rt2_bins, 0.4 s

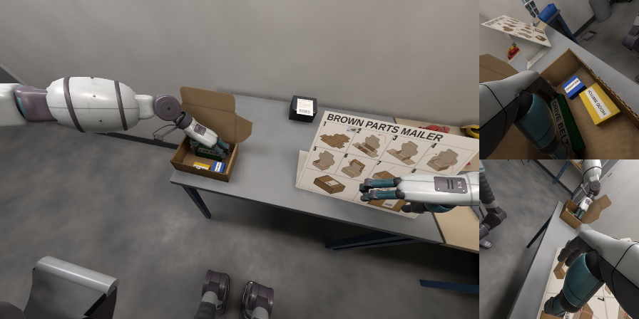R 442 -356 934, 13 -2 -99, 14 99 0, 87, tips 21 4 153, 30 111 155, 6 111 154. L 571 237 806, 13 0 -99, 2 100 0, 118, tips 22 15 151, 30 -123 155, 6 -124 155. Base. Camera 203 16 1379, 53 13 -84, 23 -97 0

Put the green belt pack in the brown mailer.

0 128 128 128 128 128 128 69 128 128 128 128 128 128 128 128 128 128 128 127 128 128 128 0 129 134 127 128 119 126 128 121 128 128 128 128
